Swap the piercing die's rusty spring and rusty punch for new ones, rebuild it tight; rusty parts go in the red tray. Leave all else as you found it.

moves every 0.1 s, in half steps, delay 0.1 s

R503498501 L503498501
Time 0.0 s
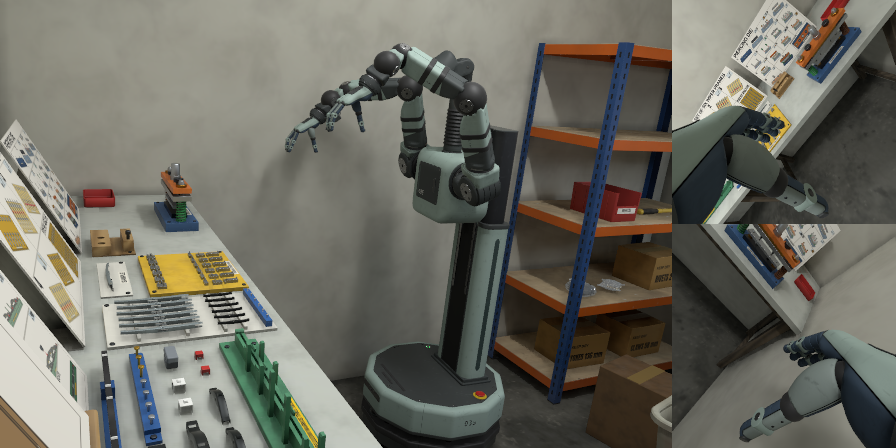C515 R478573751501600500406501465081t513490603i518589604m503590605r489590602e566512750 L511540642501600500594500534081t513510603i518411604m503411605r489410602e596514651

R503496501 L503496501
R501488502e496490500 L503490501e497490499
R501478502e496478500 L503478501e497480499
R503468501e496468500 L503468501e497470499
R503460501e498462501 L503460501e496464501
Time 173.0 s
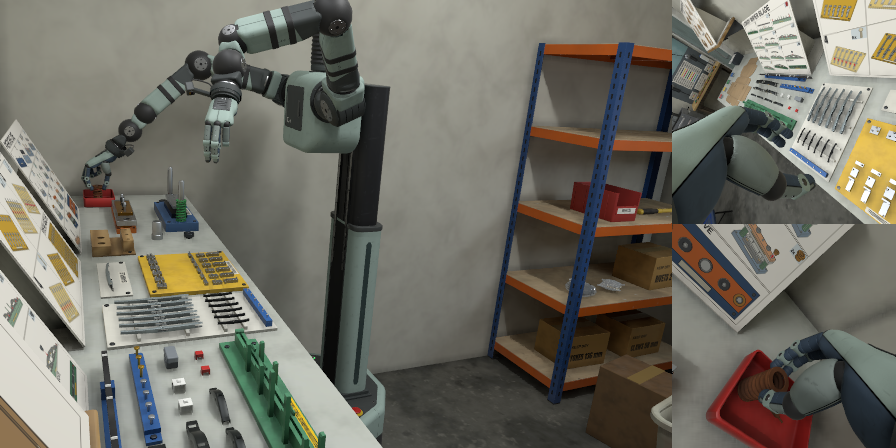C515 R325605683500600500405500469023t513520604i520555605m505556605r492537547e396508714 L442549540500600500495500600045t513490604i520432605m505432605r492466555e498473584

hold
hold
hold
hold
Rt500508499 L500498506500502500500
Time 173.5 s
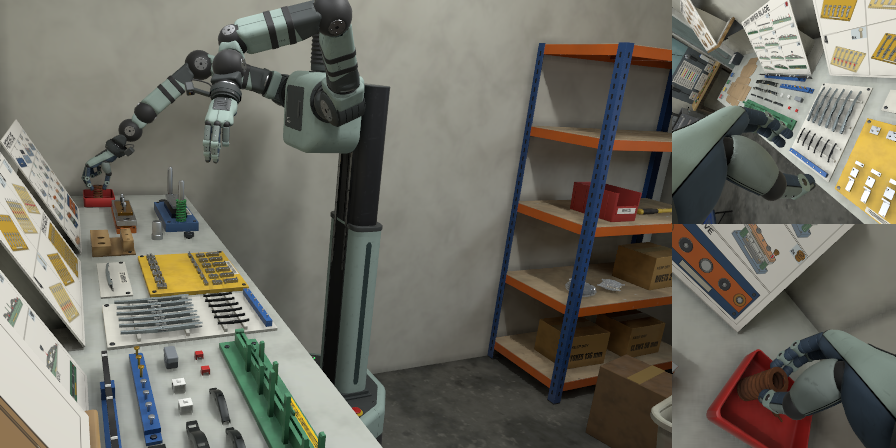C515 R325605683500600500405500469023t513520604i520555605m505556605r492537547e396507714 L442549540500600500495500600045t513490604i520432605m505432605r492466555e497473584

R501500504t500504499i500498499m500498499 L492502529500512500500
Rt500500499i500501500m500501500 L480504555500526500500
R501500504t500499500 L472506577500538500500
R501496504i500501500m500501500 L465508593498546501500
R503480503t500499500i500501500m500501500 L461510599500550500500
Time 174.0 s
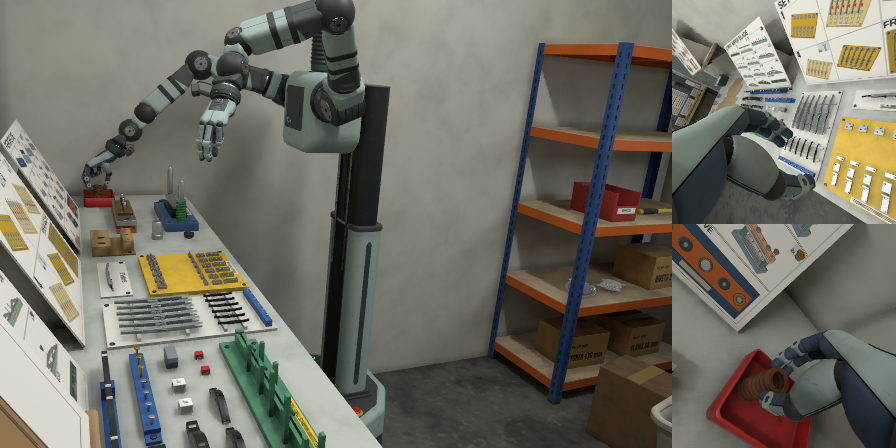C515 R325605683500600500405500469026t512519604i520556606m505557605r492537547e396507714 L437551552500600500517500599045t513490604i520432605m505432605r492466555e499471585

R506462504t500499500i500502500m500502500 L463510598501548502500
R523440510t500495500i500506500m500506500r500500501 L465508588501544502500
R546426519500498500500t500493500i500509500m500508500r500499504 L472508577500540500500e486500503
R564420527 L481506561500530500500e487504499
R574422531500498500500t500498500r500499504 L487504544503520501500e489502500
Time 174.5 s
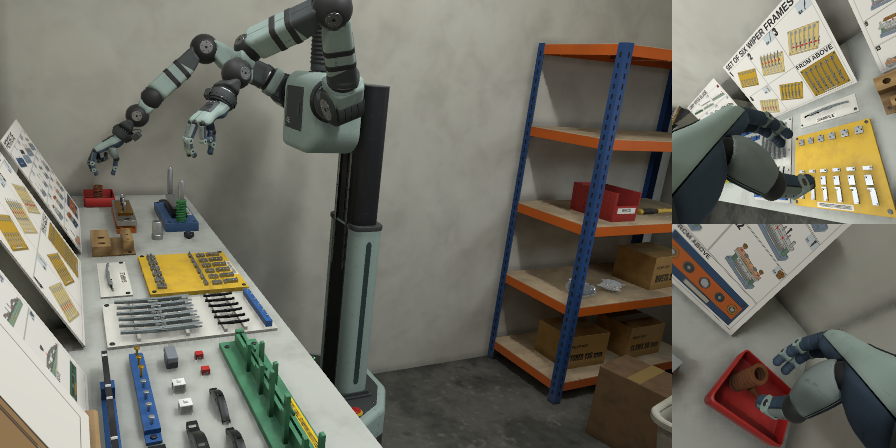C515 R333589686500600500405500468040t512513604i520565606m505565605r492536550e401489719 L427554577500600500557500582045t513490604i520432605m505432605r492466555e497469587

R577424533500496500500r500499504 L493500522500510500500e492500501
R574424531r500499504 L498498507500504500500e494502500
R574424531502498499500r500499503
R574424531502496499500r500499502
R572430530
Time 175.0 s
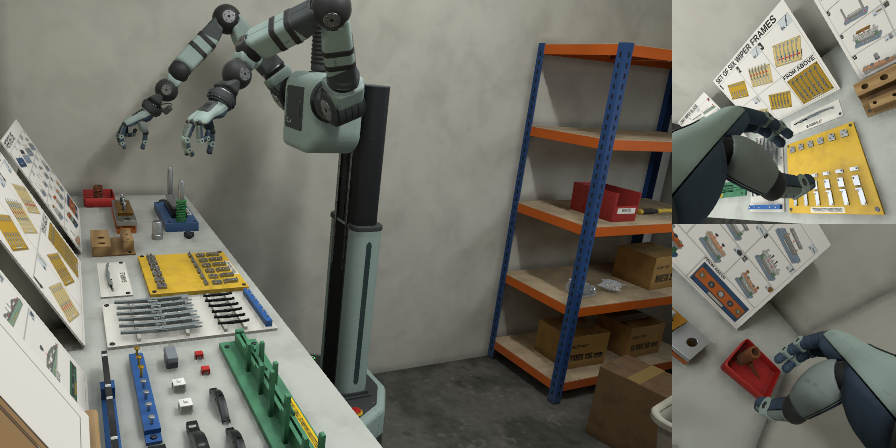C515 R353568695499600500406499465041t512513604i520566606m505566605r492534555e418467729 L426554579500600500561500579045t513490604i520432605m505432605r492466555e497469588

R565436529499498498500
R549450522
R534466515 L501500502
R518484508
hold
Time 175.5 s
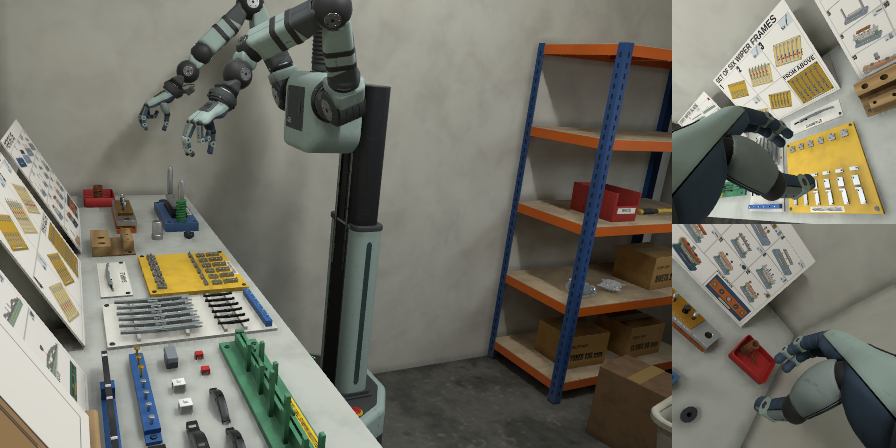C515 R365557699500600500407500464041t512513604i520566606m505566605r492534555e430458735 L426554579500600500561500579045t513490604i520432605m505432605r492466555e497469587

hold
R501498502500498500500
hold
hold
hold
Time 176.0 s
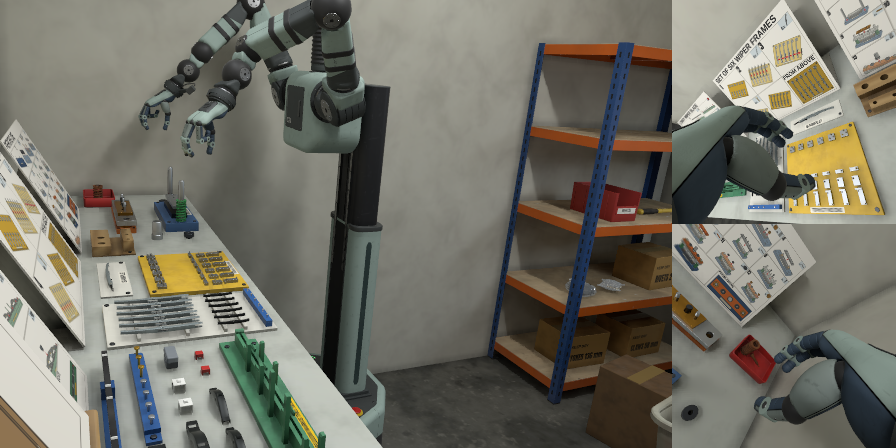C515 R365557699500600500407500463041t512513604i520566606m505566605r492534555e431458736 L426554579500600500561500579045t513490604i520432605m505432605r492466555e497469588

hold
hold
L502500499
hold
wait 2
B500501500
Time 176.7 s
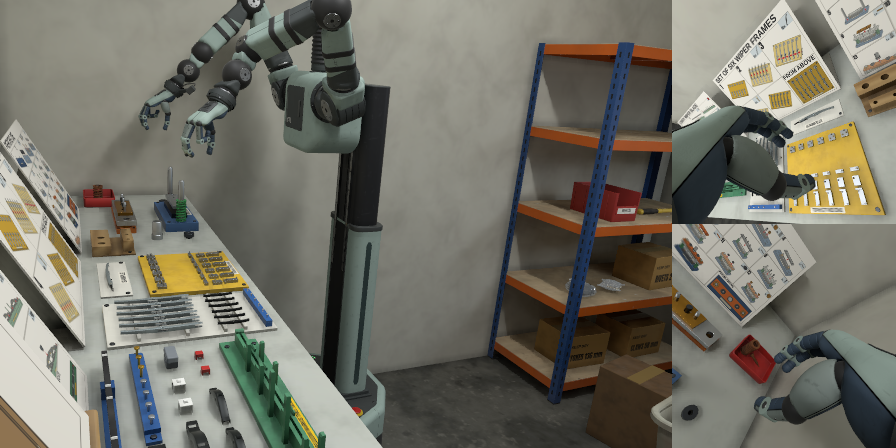C515 R365557699500600500407500463041t512513604i520566606m505566605r492534555e431458736 L426554579500600500561500579045t513490604i520432605m505432605r492466555e497469587

B501504500
B501508500
B502513500
B502517500
B503522500
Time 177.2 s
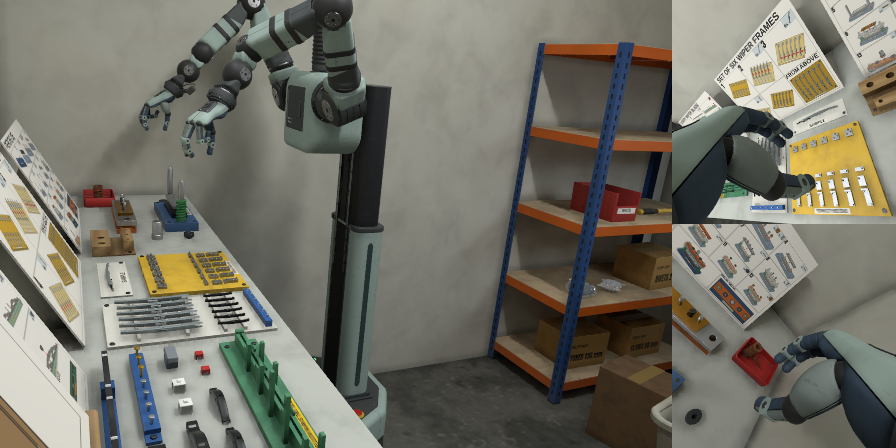C515 R366557696500600500407500463041t512513604i520566606m505566605r492534555e432458733 L427554576500600500561500579045t513490604i520432605m505432605r492466555e498469584

B504526500
B505530500
B505533500
B505537500
B505541500
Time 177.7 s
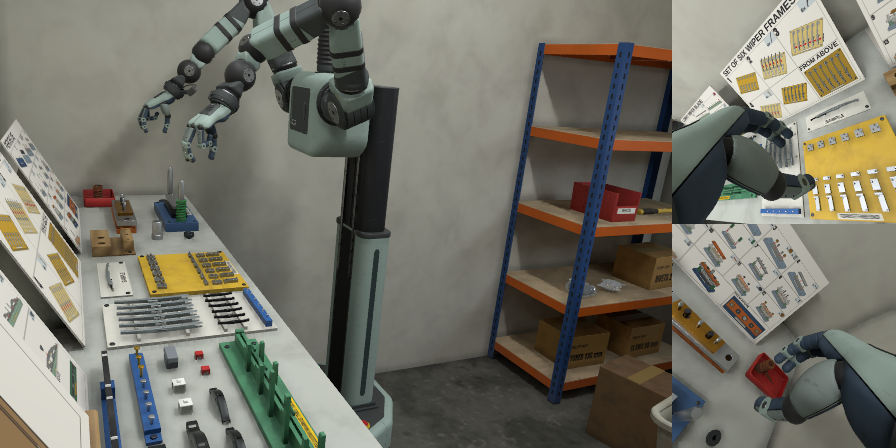C515 R370557680500600500407500463041t512513604i520566606m505566605r492534555e436458718 L431554560500600500561500579045t513490604i520432605m505432605r492466555e501469570

B506545500
B507548500
B508551500
B508554500
B508557500
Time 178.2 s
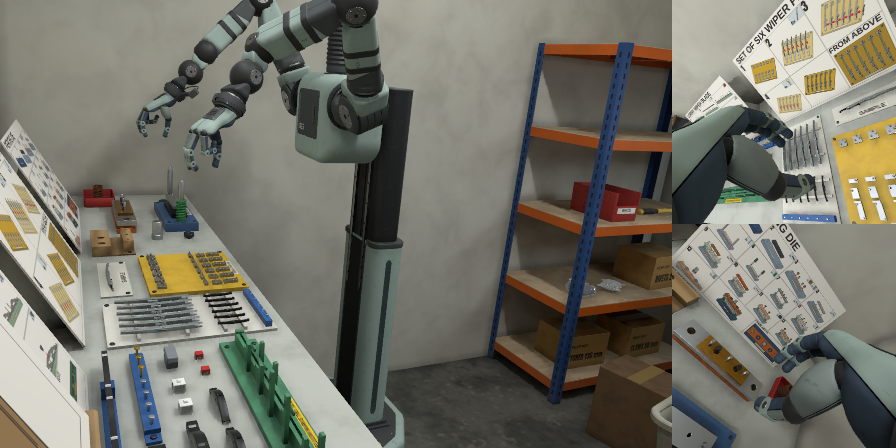C515 R377557655500600500407500463041t512513604i520566606m505566605r492534555e442458694 L438554535500600500561500579045t513490604i520432605m505432605r492466555e508469546

B508559500
B509561500
B509564500
B509566500
B510567500
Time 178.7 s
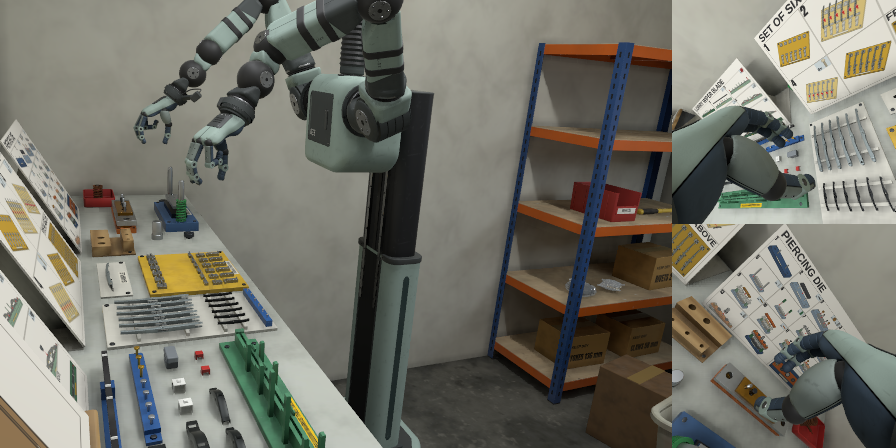C515 R387557619500600500407500463041t512513604i520566606m505566605r492534555e453458656 L449554499500600500561500579045t513490604i520432605m505432605r492466555e519469507

B510567500
B510568500
B510569500
B510570500
B510570500
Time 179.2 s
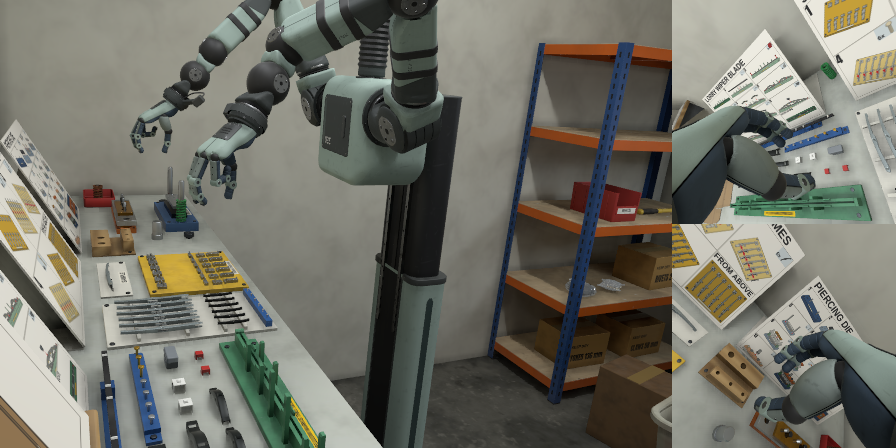C515 R397557583500600500407500463041t512513604i520566606m505566605r492534555e463458619 L459554463500600500561500579045t513490604i520432605m505432605r492466555e529469471

B510570500
B510569500
B510569500
B509567500
B509566500
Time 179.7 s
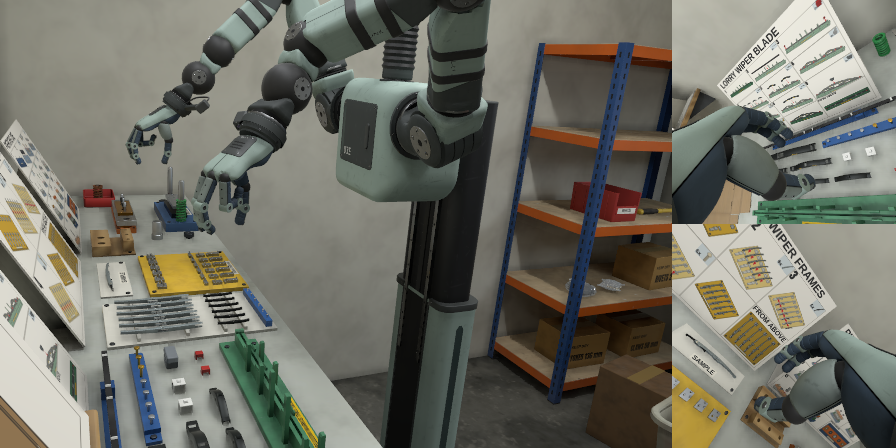C515 R408557546500600500407500463041t512513604i520566606m505566605r492534555e474458583 L469554426500600500561500579045t513490604i520432605m505432605r492466555e540469434

B509564500
B509563500
B509560500
B509558500
B508555500
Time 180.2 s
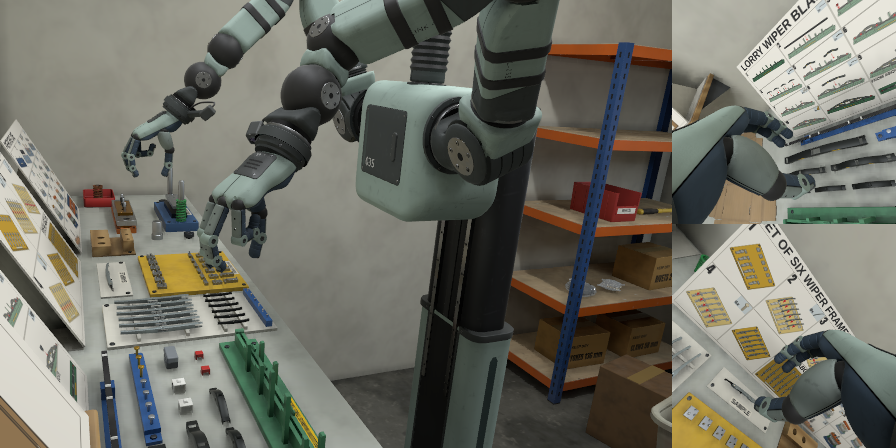C515 R416557517500600500407500463041t512513604i520566606m505566605r492534555e481458556 L477554396500600500561500579045t513490604i520432605m505432605r492466555e547469408

B507553500
B507550500
B507546500
B506543500
B505539500
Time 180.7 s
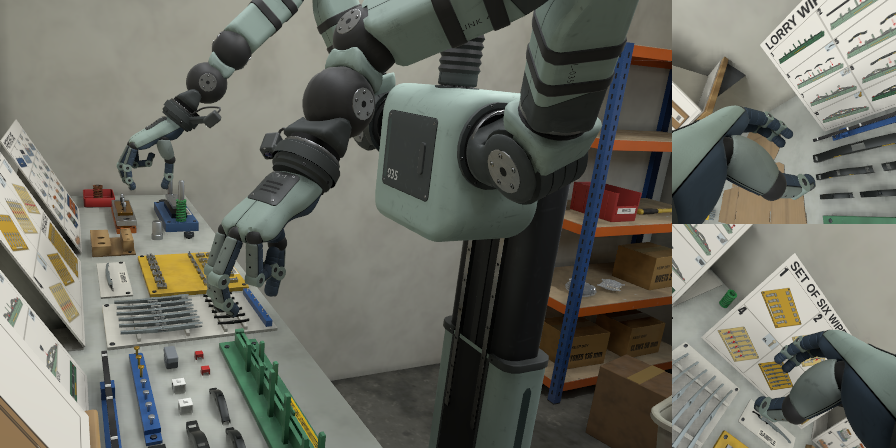C515 R424557490500600500407500463041t512513604i520566606m505566605r492534555e489458529 L485554370500600500561500579045t513490604i520432605m505432605r492466555e555469381

B505535500
B505532500
B504528500
B503523500
R501500504 B503519500
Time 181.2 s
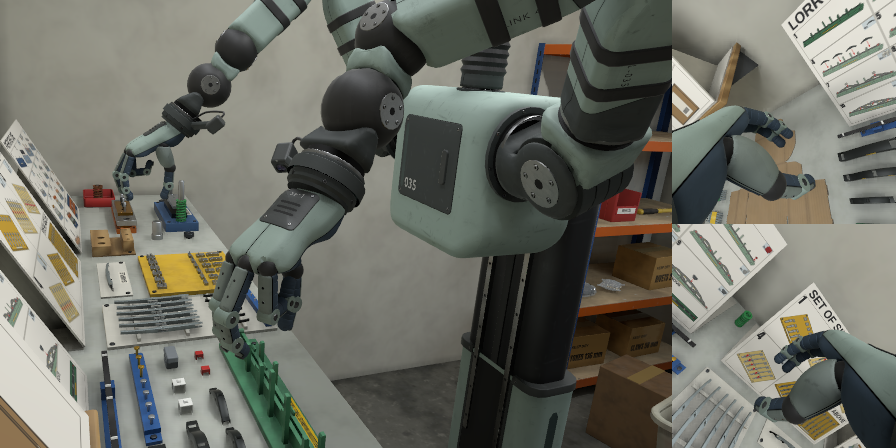C515 R429557473500600500407500463041t512513604i520566606m505566605r492534555e494458511 L490554352500600500561500579045t513490604i520432605m505432605r492466555e560469362

B502515500
B502511500
B501506500
hold
hold
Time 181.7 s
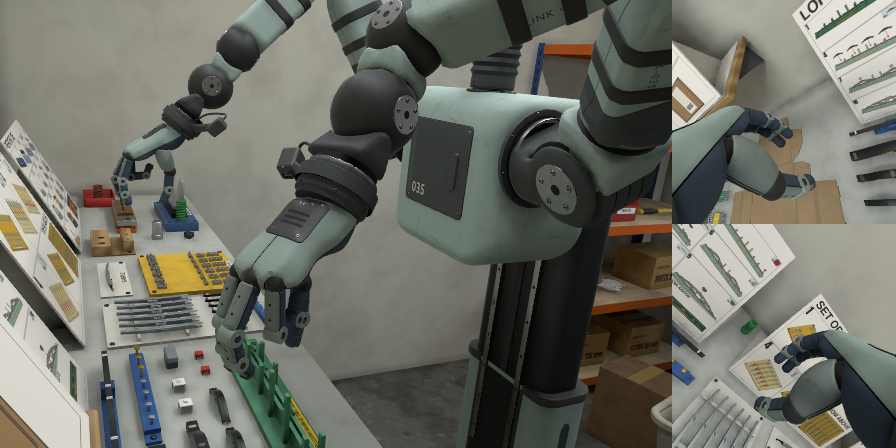C515 R430557467500600500407500463041t512513604i520566606m505566605r492534555e496458504 L491554346500600500561500579045t513490604i520432605m505432605r492466555e562469355

R483516489t500499500
R463534469500498500500i500501500m500501500
R450548455
R446552450500496500500
R445552451
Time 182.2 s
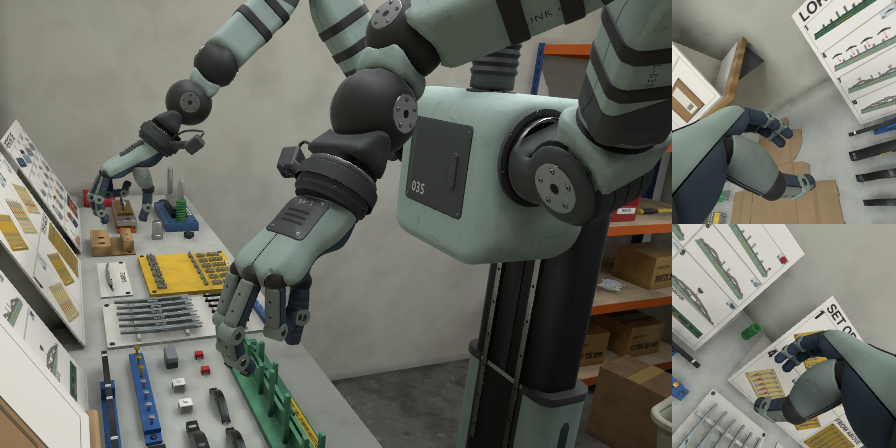C515 R420566459501600500408501462043t512512604i520567606m505567605r492534555e484466495 L491554347500600500561500579045t513490604i520432605m505432605r492466555e562469355

R448550454
R449550456499498503500
R448550454499496503500
R445550452498496501500
R445552451
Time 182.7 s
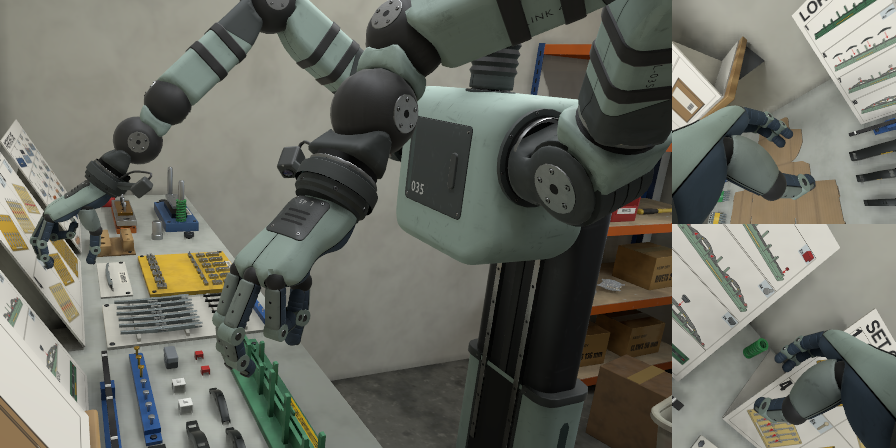C515 R405581446500600500409500459043t512512604i520567606m505567605r492534555e471483484 L491554347500600500561500579045t513490604i520432605m505432605r492466555e562469355

R445552452500498500500
R446550454501496502500
R450546459
R452542465
R457532484498510501500
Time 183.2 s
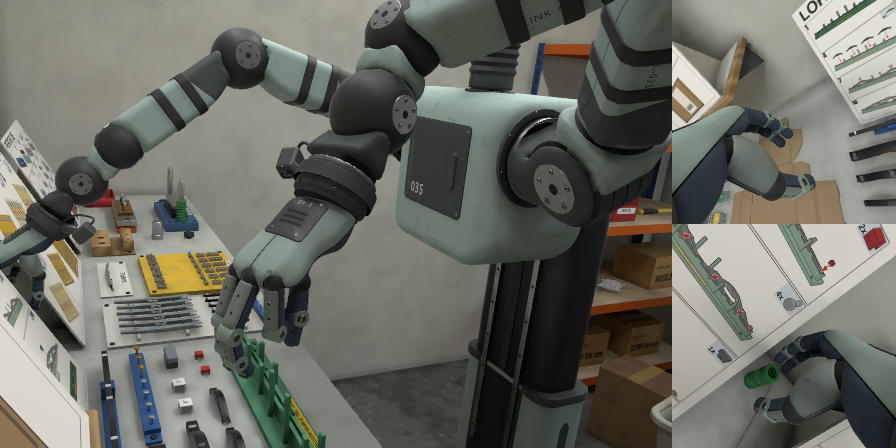C515 R390594434500600500409501458043t512512604i520567606m505567605r492534555e464505475 L491554347500600500561500579045t513490604i520432605m505432605r492466555e562469355

R460522502498524501500
R468514510499532503500
R478512510501530502500
R490506506500520500500
hold
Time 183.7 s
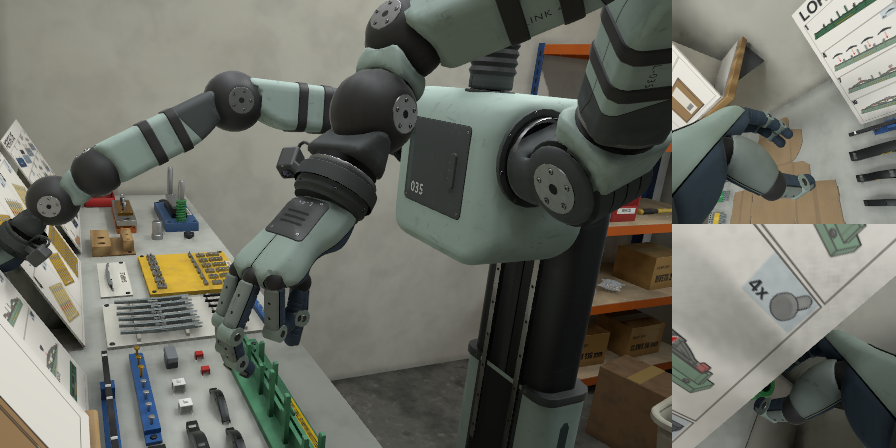C515 R382599434501600500402501479043t512512604i520567606m505567605r492534555e464518471 L491554347500600500561500579045t513490604i520432605m505432605r492466555e562469355

hold
hold
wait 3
R503496503
hold
hold
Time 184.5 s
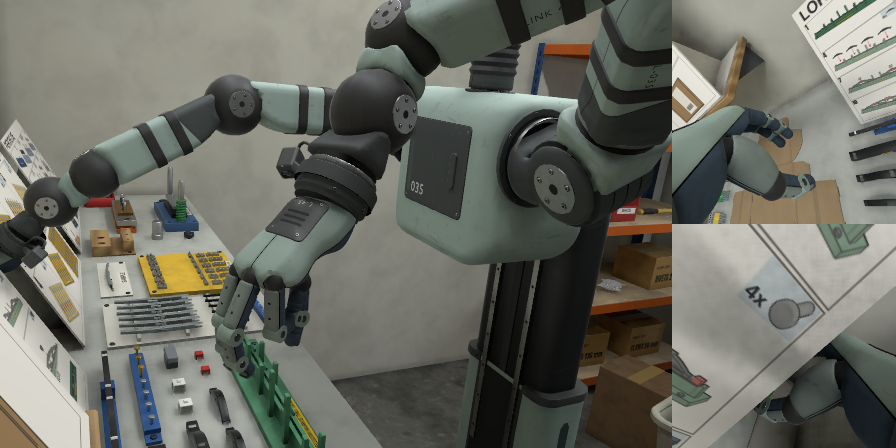C515 R382599434500600500402500480043t512512604i520567606m505567605r492534555e464518471 L491554347500600500561500579045t513490604i520432605m505432605r492466555e562469355

hold
R501502504t500498500i500502500m500502500
R501506504501498502500
R501508504501496502500
R501510504
R502510506
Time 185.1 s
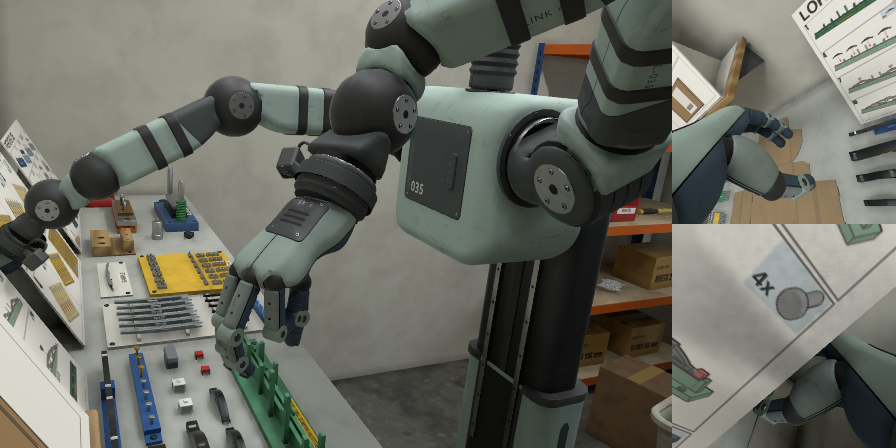C515 R382600434500600500402500478046t512510604i520569606m505569605r492534555e463519471 L491554347500600500561500579045t513490604i520432605m505432605r492466555e562469355

R501510504
R501510504
R503510503
R503510503
R503508501
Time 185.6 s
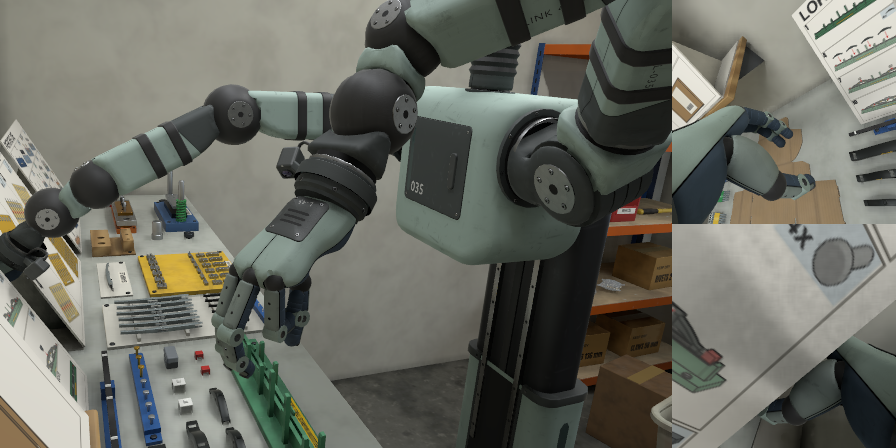C515 R382604435500600500402500478046t512510604i520569606m505569605r492534555e463523471 L491554347500600500561500579045t513490604i520432605m505432605r492466555e562469355

R503508501
R503508503
hold
hold
R503498503
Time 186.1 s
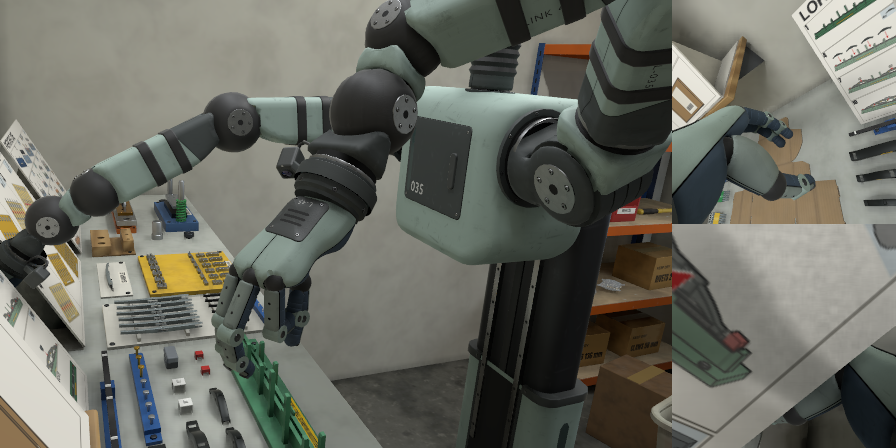C515 R382606435500600500402500478046t512510604i520569606m505569605r492534555e463525470 L491554347500600500561500579045t513490604i520432605m505432605r492466555e562469355

hold
Rt501504500i499497500m500497500
Rt501506500i499495500m500495500
Ri500495500m500495500
Rt500504500i500495500m500495500
Rt500504500i500495500m500495500
Ri500494500m500495500
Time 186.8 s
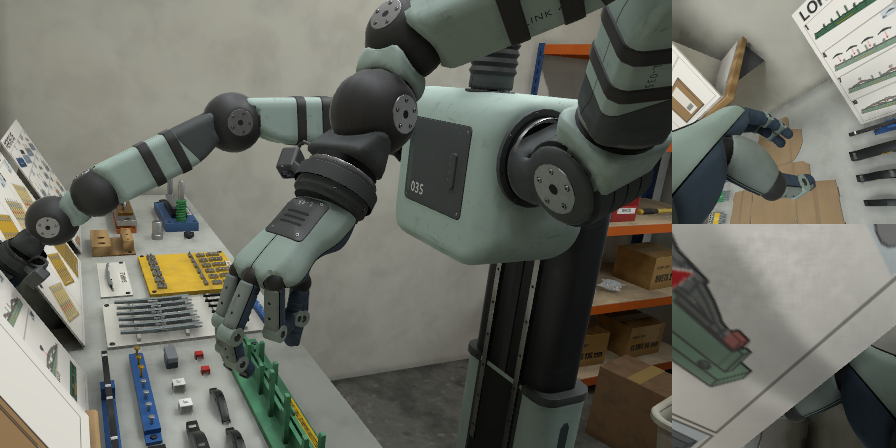C515 R382606435500600500402500478033t513517604i520562606m505562605r492534555e463525470 L491554347500600500561500579045t513490604i520432605m505432605r492466555e562469355

Rt500503500i500494500m500495500
Rt500503500i500494500m500495500
Rt500504500i500494500m500495500
Rt500499500i500498500m500497500
Rt500504499i500498499m500498499
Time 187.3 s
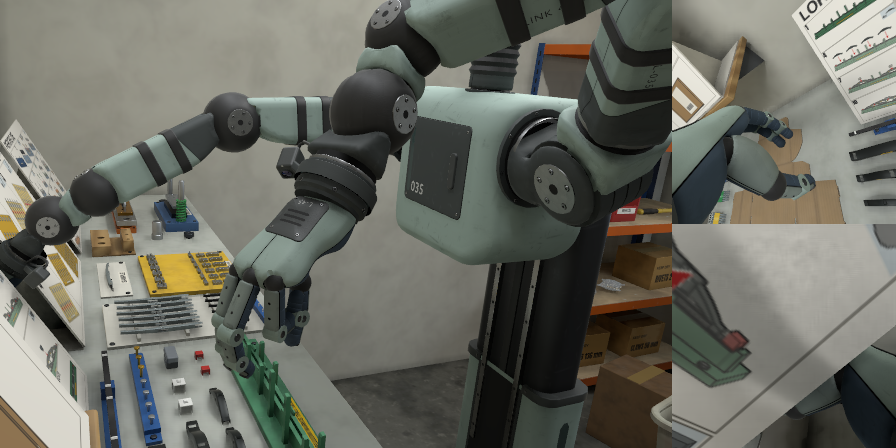C515 R382606435500600500402500478024t513519605i520555606m505556606r492534555e463525470 L491554347500600500561500579045t513490604i520432605m505432605r492466555e562469355

Rt500509498i499496498m500497498r500500498
hold
Rt501509498i499495499m500496498r500500497
Rm500496499
Rr500500498
Rr500500498
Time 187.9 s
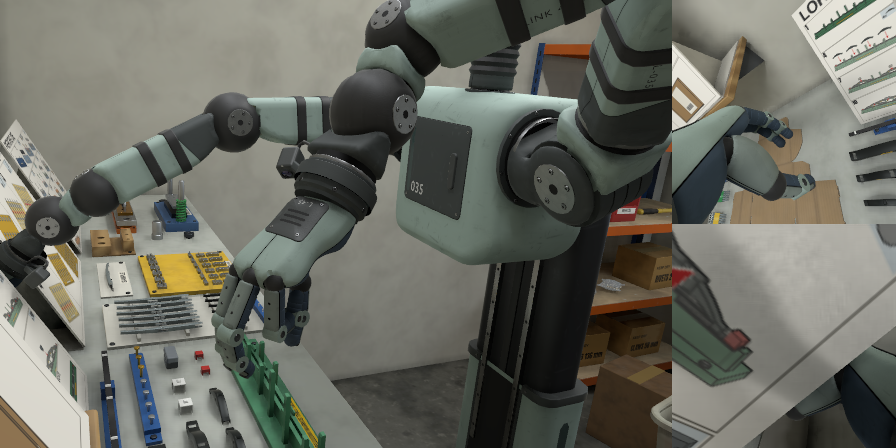C515 R382606435500600500402500478023t513520604i520555605m505556605r492534552e463525470 L491554347500600500561500579045t513490604i520432605m505432605r492466555e562469355

R505494502 L497500508500502500500t500502500i500498500m500497500
R510484503497498499500r500500498 L483504524500510500500t500506500i500494500m500494500
R524472506 L472508539500516500500t500509500i500491500m500491500
R547462510r500501498 L467510547500520500500t500509500i500491500m500492500
R569452512500498500500 L464510550498522501500
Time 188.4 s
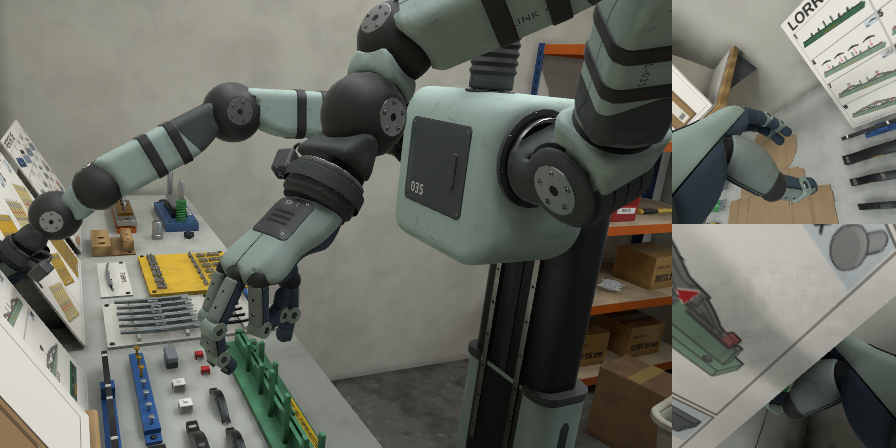C515 R385602435500600499403500477023t513520604i520555606m505556605r492534549e464513472 L486556352500600500567499574059t512496605i520425606m505425606r492466555e557469357

R579446517500492500500 L464510550498522501500
R581444522502486499500r500501499 L464508550501520502500
R580444523502484499500 L463510549501520502500
R580442523499482498500 L463510549500522500500
R580442523499482498500 L461510549500522500500
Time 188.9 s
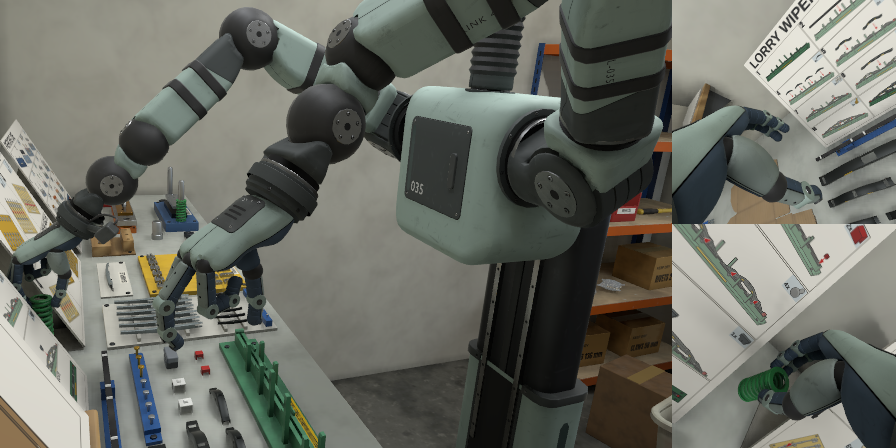C515 R405588440499600500405499467023t513520604i520555606m505556605r492536548e471486479 L476559365500600500581500559067t512501604i520421606m505422605r492466555e547469362

R580442523502484499500 L461510549500522500500
R580442523502484499500 L463510549500522500500
R579442521499482498500 L465510548501520502500e463516510
R577442522499482498500 L463510549501520502500e463518510
R577444522499484498500 L466510545500520500500
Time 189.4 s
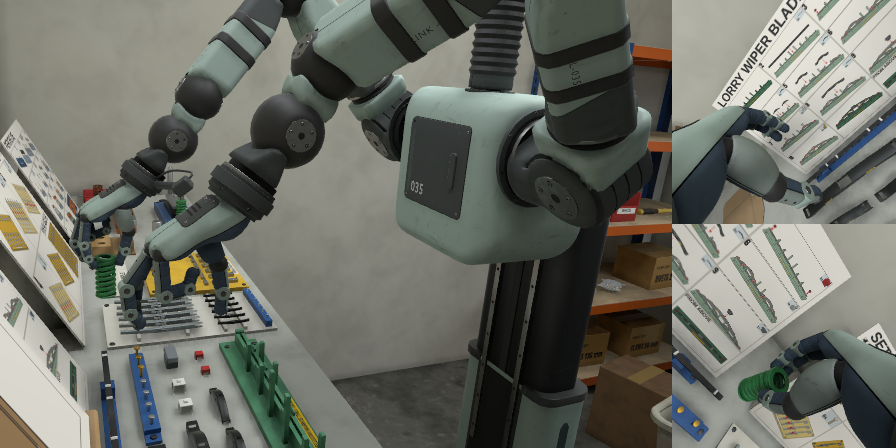C515 R424574445500600499411499454023t513520604i520555606m505556605r492536548e481471487 L466562377500600500590500543067t512501604i520421606m505422605r492466555e539471365

R573446523502484499500 L472508539500518500500
R565450520502486499500 L480506527501512502500
R553462514500490500500
R537474507499492498500
L502498499
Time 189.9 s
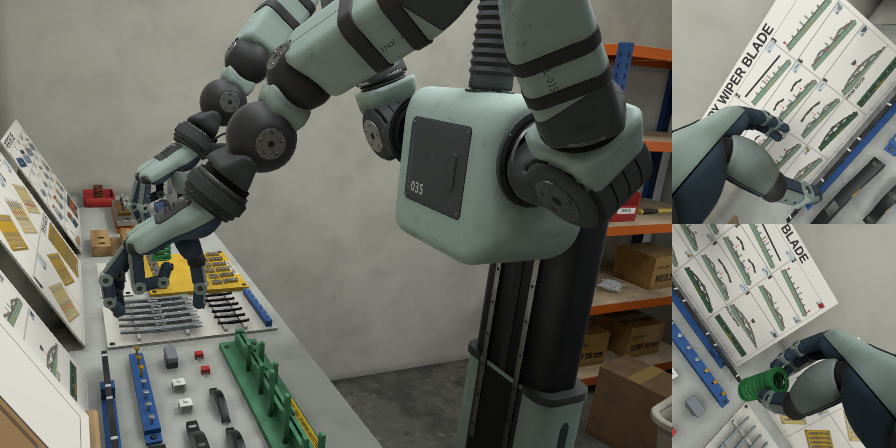C515 R443560450500600499419499442023t513520604i520555606m505556605r492536548e497458499 L459564386500600500595500531067t512501604i520421606m505422605r492466555e533474368

R505496502
hold
hold
hold
hold
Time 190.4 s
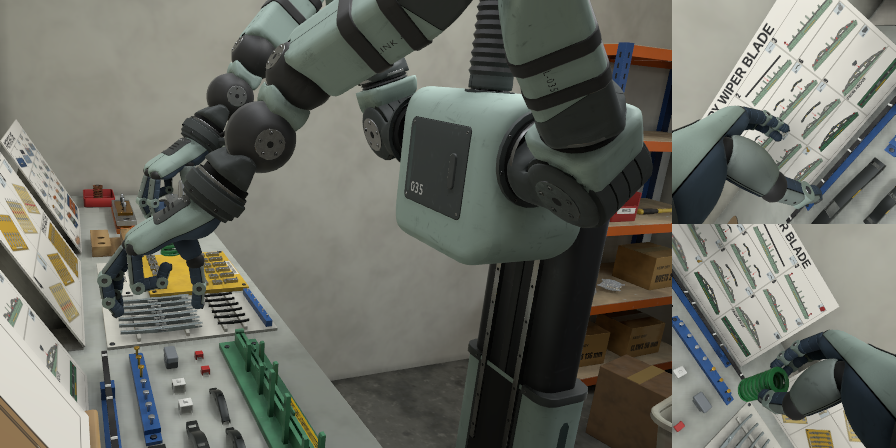C515 R444560450501600499419500441023t513520604i520555606m505556605r492536548e497458499 L459564385500600500595500531067t512501604i520421606m505422605r492466555e533474368

R502498499 L506498500
R501498497
L502498499
hold
hold
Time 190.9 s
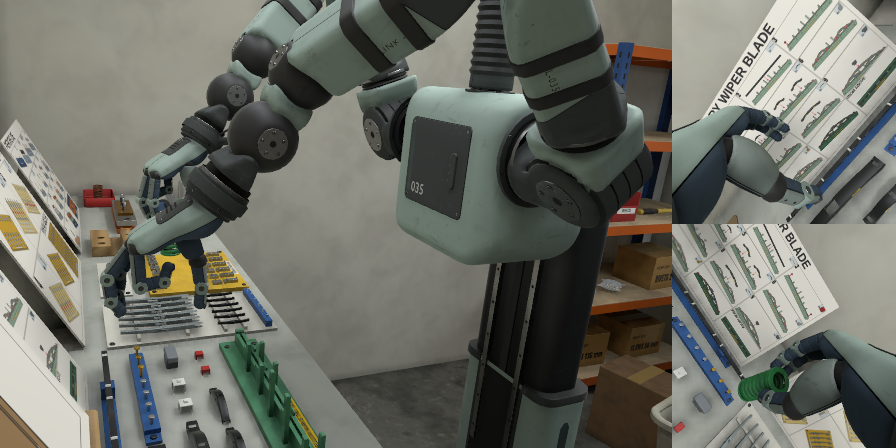C515 R444559450501600499419500441023t513520604i520555606m505556605r492536548e497458499 L460564385500600500595500532067t512501604i520421606m505422605r492466555e533474367

hold
B500499500
B499495500
L503498501 B498490500
B498485500
B498481500
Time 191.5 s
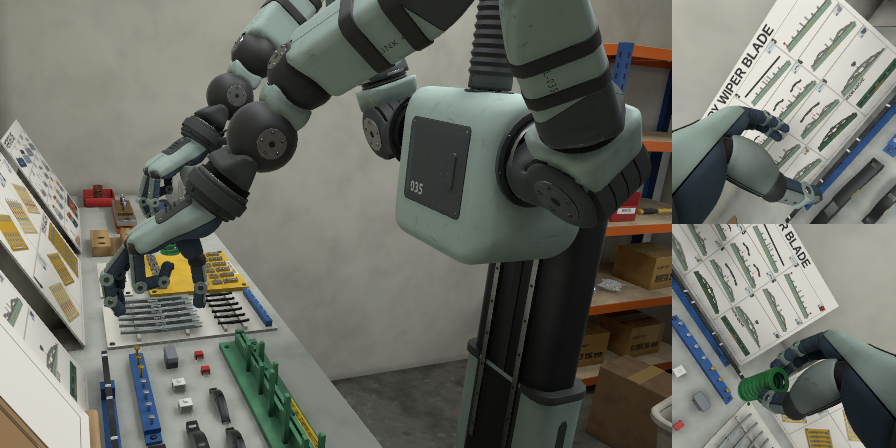C515 R444559451501600500419500441023t513520604i520555606m505556605r492536548e496458501 L459564387500600501595500531067t512501604i520421606m505422605r492466555e533474369

B497477500
B496473500
B495468500
B494464500
B494461500
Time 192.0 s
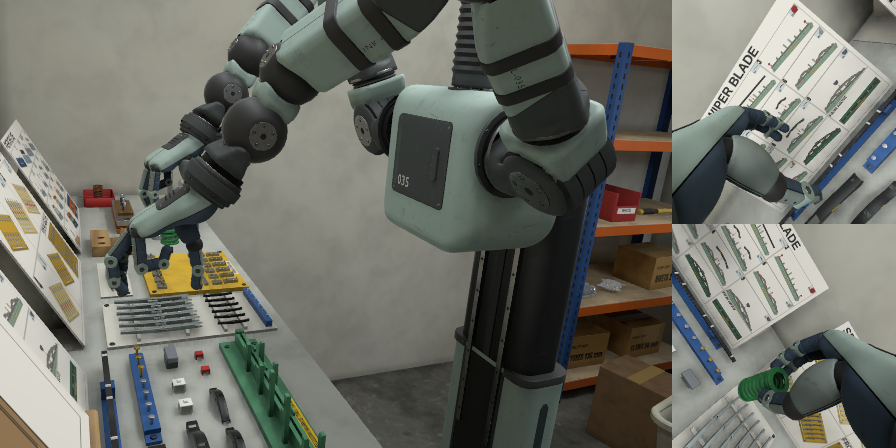C515 R439559466501600500419500441023t513520604i520555606m505556605r492536548e492458518 L455564402500600501595500531067t512501604i520421606m505422605r492466555e528474386

B494457500
B493454500
B492450500
B492447499
Rt500508499r500501499 B492444499
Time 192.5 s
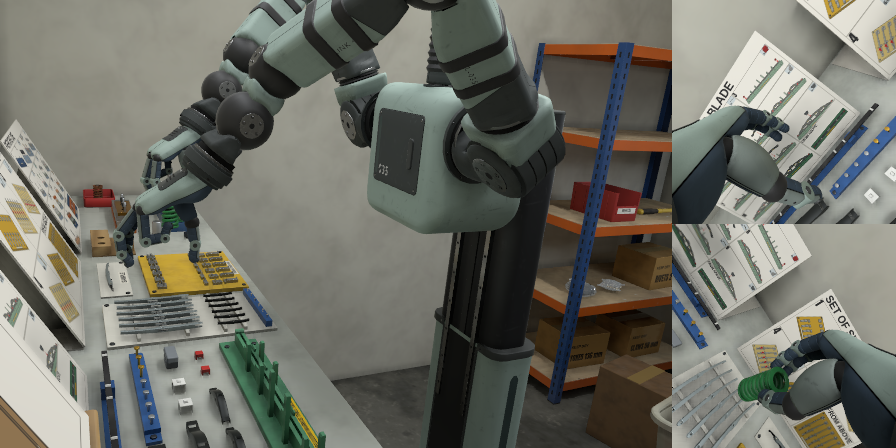C515 R434559488501600500419500441023t513520604i520555606m505556605r492536548e486458537 L449564423500600501595500531067t512501604i520421606m505422605r492466555e523474406

B491442500
B491439500
B491437500
B490435500
B490433500
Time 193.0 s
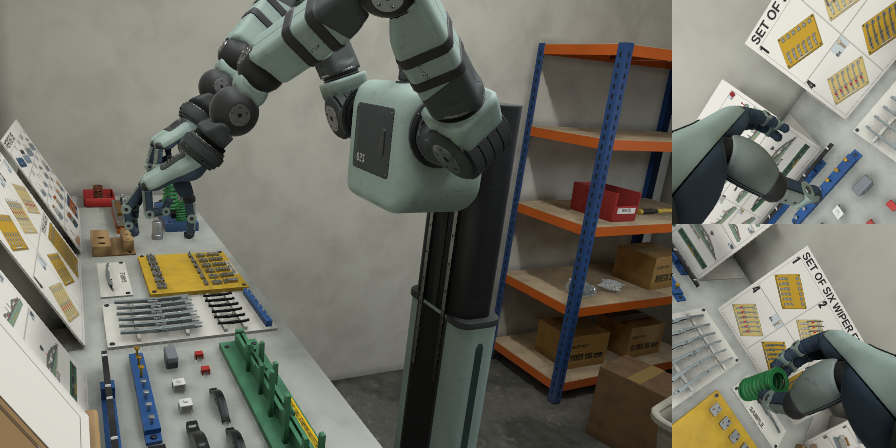C515 R425559520501600499419500441023t513520604i520555605m505556605r492537547e478458569 L440564455500600500595500531067t512501604i520421606m505422605r492466555e514474437

B490432500
B490431500
B489430499
B489430499
B489430500
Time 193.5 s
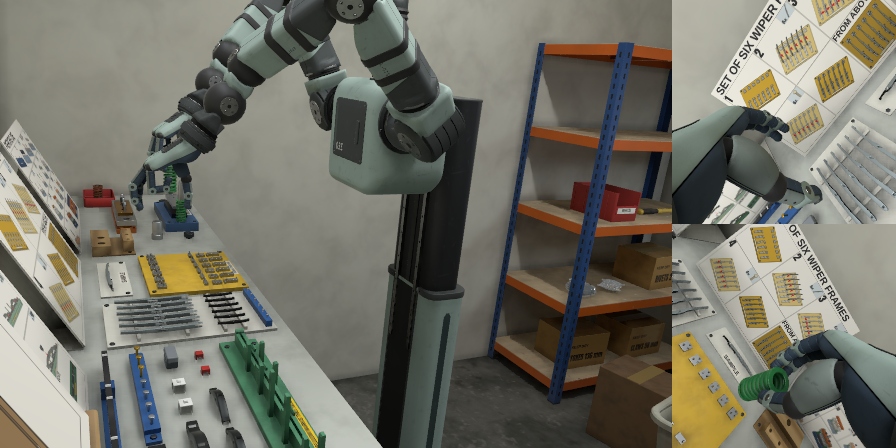C515 R415559556501600499419500441023t513520604i520555605m505556605r492537547e468458605 L430564491500600500595500531067t512501604i520421606m505422605r492466555e504474474

B490430500
B490430500
B490431500
B490431500
B490433500
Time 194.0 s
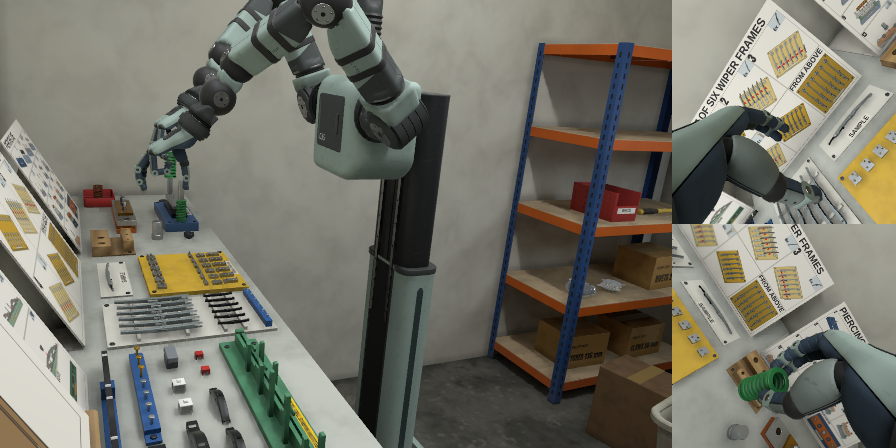C515 R404559597501600499419500441023t513520604i520555605m505556605r492537547e456458649 L419564532500600500595500531067t512501604i520421606m505422605r492466555e492474518

B490434500
B490436500
B490438500
B491441499
B492443499
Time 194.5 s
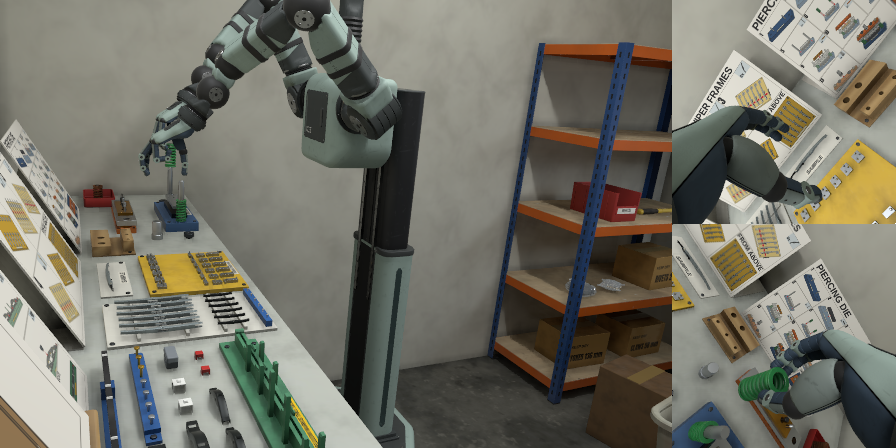C515 R395559631501600499419500441023t513520604i520555605m505556605r492537547e447458683 L410564567500600500595500531067t512501604i520421606m505422605r492466555e483474551

B492446500
B492449500
R504498499501500502500 B493452500
B494456500
B494459500
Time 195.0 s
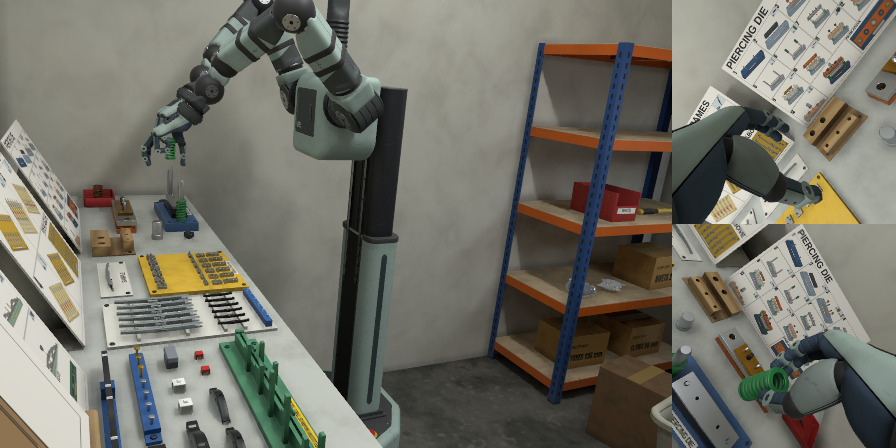C515 R388560657500600499419500441023t513520604i520555605m505556605r492537547e441458705 L403564592500600500595500531067t512501604i520421606m505422605r492466555e477474573

B494463500
B495467500
B496471500
B496475500
B497479500
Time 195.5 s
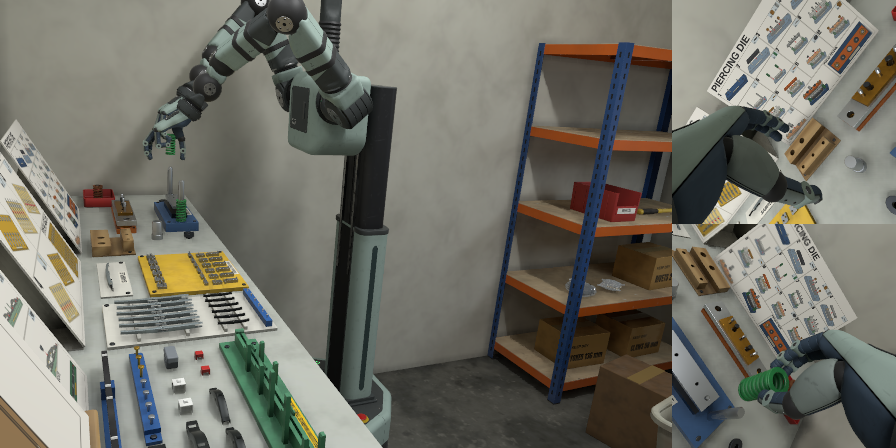C515 R382560677500600499419500441023t513520604i520555605m505556605r492537547e435458726 L398564612500600500595500531067t512501604i520421606m505422605r492466555e471474595

B498484500
B498489500
B499493500
hold
hold
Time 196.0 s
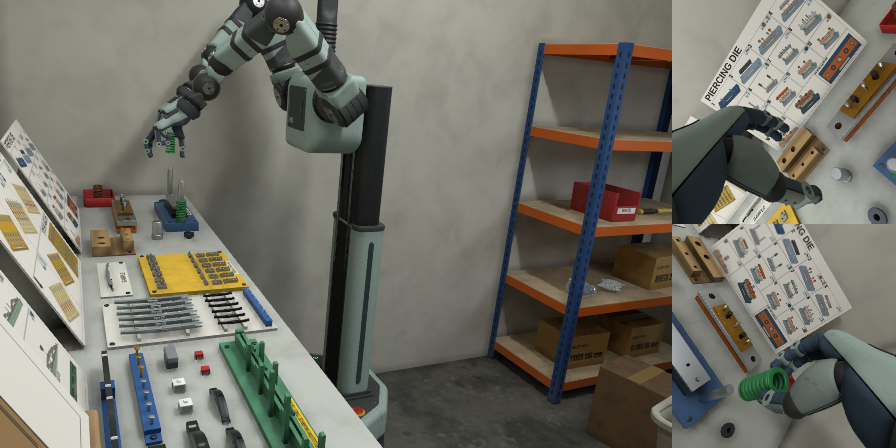C515 R381560684500600499419500441023t513520604i520555605m505556605r492537547e434458732 L396564619500600500595500531067t512501604i520421606m505422605r492466555e469474600

hold
R502512495
R504526494
R503534492502500499500
R503536492
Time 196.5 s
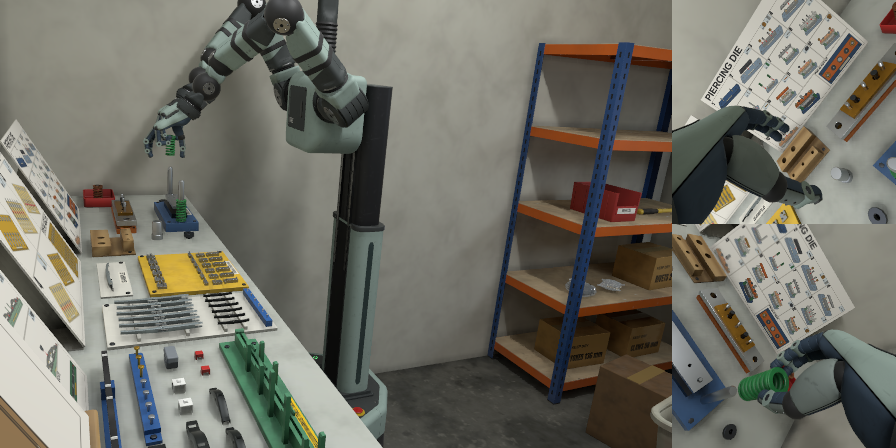C515 R381562682500600500419500441023t513520604i520555605m505556605r492537547e432459730 L396564618500600500595500531067t512501604i520421606m505422605r492466555e469474600

R502528495
R504518499
R503508501
hold
hold
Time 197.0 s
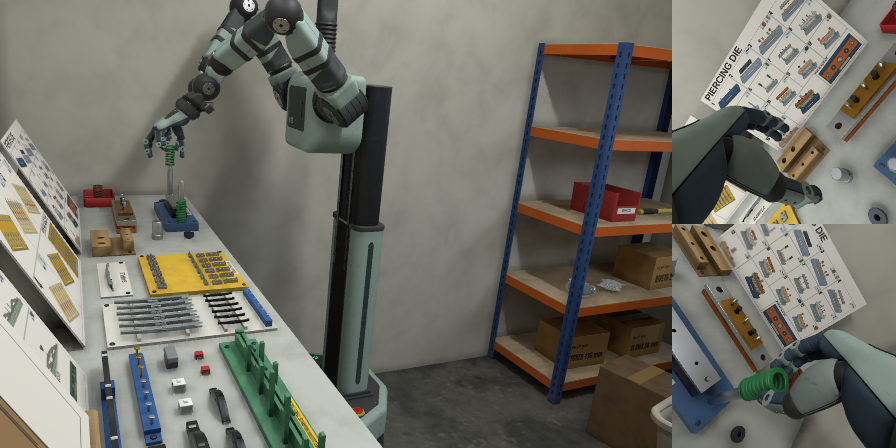C515 R381569681501600501419501441023t513520604i520555605m505556605r492537547e427462726 L396564618500600500595500531067t512501604i520421606m505422605r492466555e469474600

R503498501
hold
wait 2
R501498502
hold
hold
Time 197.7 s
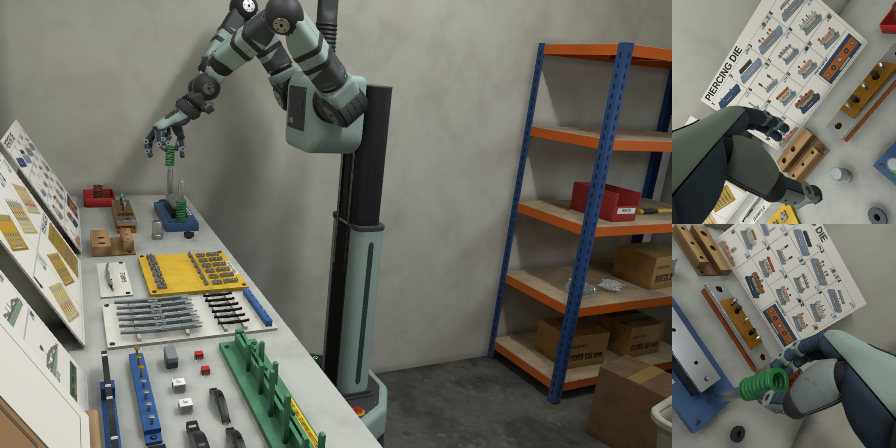C515 R381569681500600500419501441023t513520604i520555605m505556605r492537547e427462726 L396564618500600500595500531067t512501604i520421606m505422605r492466555e469474600

hold
R503502501
R503506503
R503508503
R503510503
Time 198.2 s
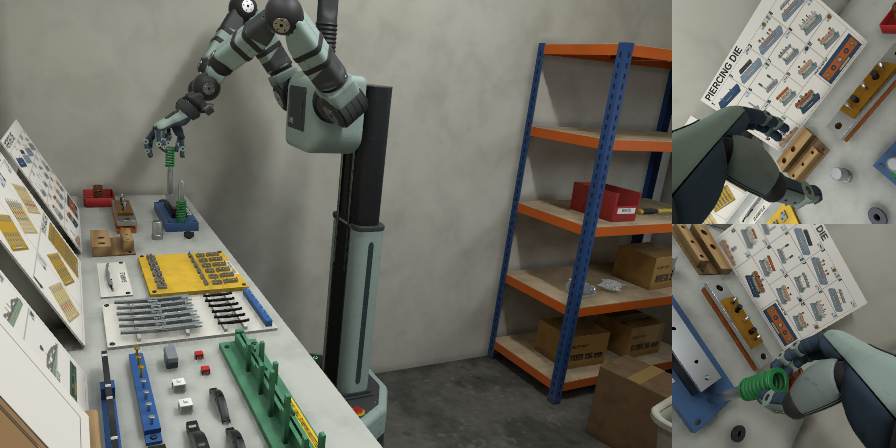C515 R381570682500600500419501441023t513520604i520555605m505556605r492537547e426462726 L396564618500600500595500531067t512501604i520421606m505422605r492466555e469474600

R504510500
R502510499
R502506499
hold
hold
